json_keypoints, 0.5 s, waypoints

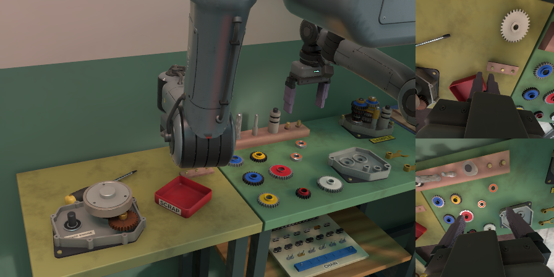R 429 -221 156, 0 0 -100, 0 -100 0, 94. L 421 141 65, 0 -1 -100, 1 -100 1, 14. Base. Camera -480 511 682, 78 -38 -50, -41 -91 5
{"right": {"points": [428.9, -221.0, 276.3, 428.9, -163.9, 156.3, 428.9, -277.9, 156.3]}, "left": {"points": [420.1, 141.2, 185.1, 420.7, 123.8, 65.2, 420.4, 157.4, 65.0]}, "base": [0.0, 0.0, 0.000]}

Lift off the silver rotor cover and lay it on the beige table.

{"right": {"points": [428.4, -220.7, 276.3, 428.4, -163.6, 156.3, 428.4, -277.6, 156.3]}, "left": {"points": [338.9, 309.4, 230.1, 339.2, 276.2, 110.1, 339.2, 342.8, 110.2]}, "base": [-0.1, 0.2, 0.000]}
